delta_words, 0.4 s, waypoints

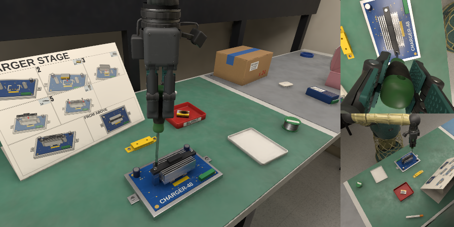R -16 200 376, -1 100 -1, 9 0 -100, 31. Base. Camera 440, 1 51 86, 100 -3 0

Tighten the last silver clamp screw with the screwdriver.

R left 5 away 4 ccw 50 close 9 B500500500
